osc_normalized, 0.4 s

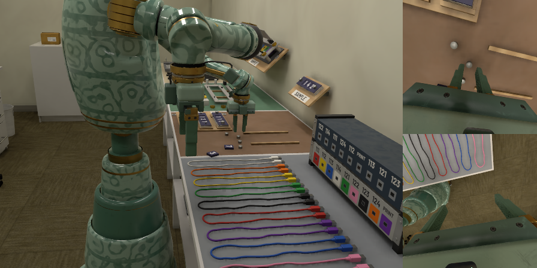R 159 -580 289, 0 0 -100, 0 -100 0, 110. L 472 157 44, 0 0 -100, 100 -1 0, 27. Base. Camera 75 -1277 557, 15 93 -34, 99 -15 3

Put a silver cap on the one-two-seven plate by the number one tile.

[0.000, 0.000, 0.000, 0.000, 0.000, 0.000, -1.00, 0.000, -0.002, -0.148, 0.000, 0.000, 0.000, 0.51, 0.000, 0.000, 0.000]
